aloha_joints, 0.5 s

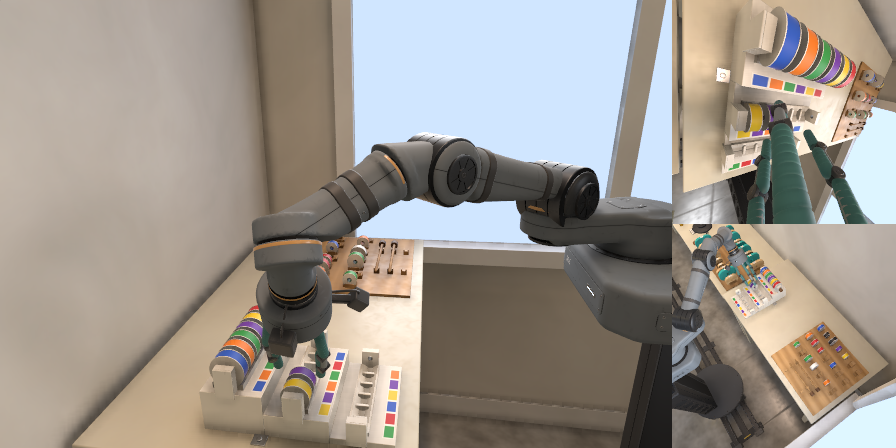R joints -14 -28 66 45 -58 102 -41, 622 232 111, 12 -50 -86, 82 -44 36, 66. Torso joints 747. Base. Camera 435 857 556, 18 -93 -32, -98 -18 -3
[-0.245, -0.493, 1.159, 0.793, -1.021, 1.786, -0.715, 0.52, 0.747, 0.000, 0.000, 0.000]

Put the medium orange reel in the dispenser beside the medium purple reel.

[0.051, -0.679, 1.029, 1.064, -0.997, 1.590, -0.646, 0.52, 0.747, 0.000, 0.000, 0.000]
